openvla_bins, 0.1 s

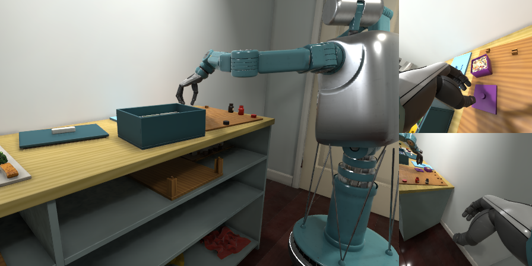R 716 -400 1609, -25 97 3, -93 -25 27, 48, tips 15 15 124, 21 78 126, 4 78 125. L -55 -144 1193, -4 96 26, 100 5 -3, 26, tips 15 -27 125, 24 -67 126, 6 -67 125. Base. Camera 1068, 2 -96 -27

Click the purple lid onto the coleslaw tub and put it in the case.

128 128 128 128 128 128 128 128 128 128 128 128 128 128 128 128 128 133 131 128 128 128 69 128 128 128 128 128 128 128 128 128 128 128 128
